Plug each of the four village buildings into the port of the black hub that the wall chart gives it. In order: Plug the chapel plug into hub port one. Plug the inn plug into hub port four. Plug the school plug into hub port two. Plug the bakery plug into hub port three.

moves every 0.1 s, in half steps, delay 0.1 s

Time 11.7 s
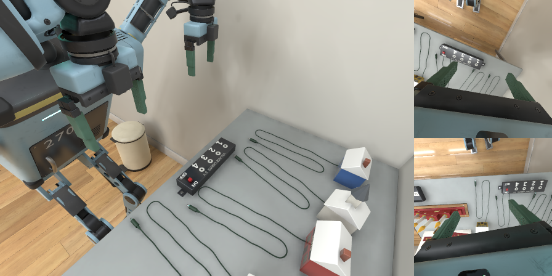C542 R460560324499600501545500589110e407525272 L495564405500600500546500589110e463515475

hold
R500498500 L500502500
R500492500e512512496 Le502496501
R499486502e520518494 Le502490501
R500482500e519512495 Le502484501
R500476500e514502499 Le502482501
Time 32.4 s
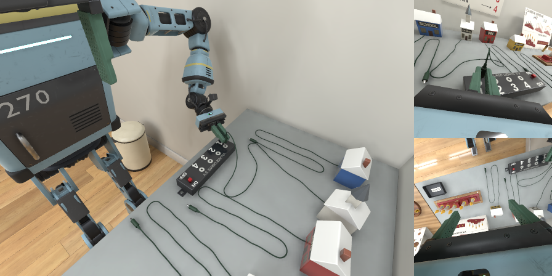C542 R461529296500600501560499580110e403508260 L520623387553521418416500446011e488550479

hold
L501508503
L502514504
L503514502
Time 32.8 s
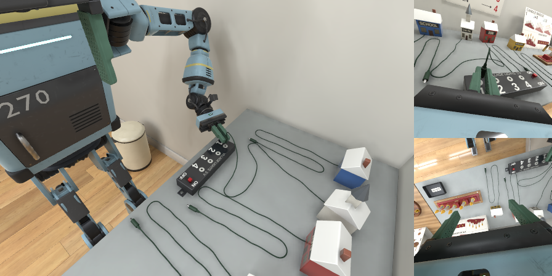C542 R461529296500600501560499580110e403508260 L520624387553521418416500446011e488551479

L502512501
L500512500e508504491
L500512500e509504489
L502514501e508506491
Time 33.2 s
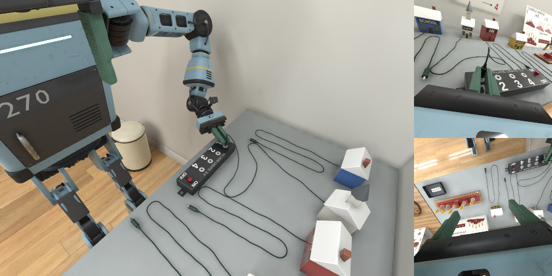C542 R461529296500600501560500580110e403508260 L520626387553520418416500446011e489552477

L502518501
L503520499
L503522499503500502500
hold
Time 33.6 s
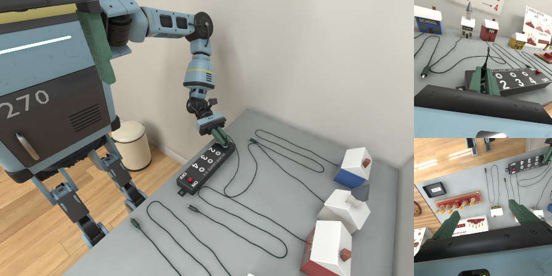C542 R461529296500600501560499580110e403509260 L520628387553519418416500446011e490553475

hold
L503508499
L503502499503500502513
hold
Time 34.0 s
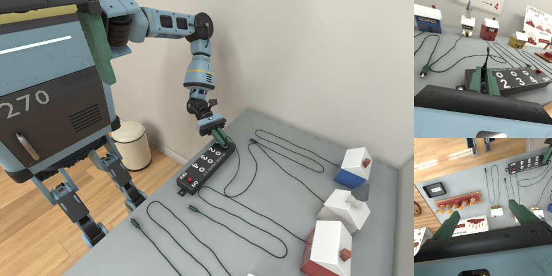C542 R461529296500600501560499580110e403509260 L520629387553520418416500446013e491554475

L501498498
hold
hold
hold
